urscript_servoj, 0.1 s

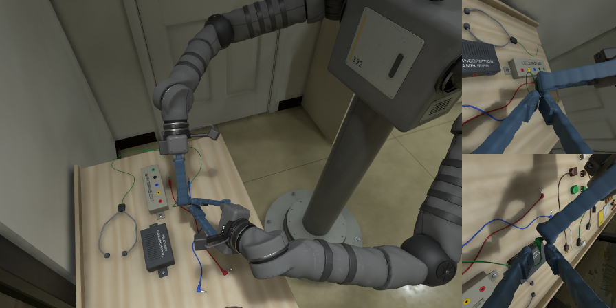R joints 71 27 -76 80 -106 59 -136, 660 21 136, 24 66 -71, 17 70 70, 18. L joints 41 30 -36 85 -107 69 -22, 637 56 135, 27 -86 -44, -53 -51 68, 1. Camera 723 413 784, -28 -56 -78, -89 45 0
servoj([1.2424, 0.4713, -1.3315, 1.3921, -1.8431, 1.0245, -2.3698]) # right
rq_move(218) # right
servoj([0.7118, 0.5235, -0.6362, 1.4855, -1.8637, 1.1968, -0.3776]) # left
rq_move(253) # left

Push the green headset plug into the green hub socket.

servoj([1.1126, 0.5363, -1.2027, 1.4203, -1.6934, 0.9400, -2.3826]) # right
servoj([0.6924, 0.4807, -0.5850, 1.3759, -1.7406, 1.2532, -0.3505]) # left
rq_move(254) # left
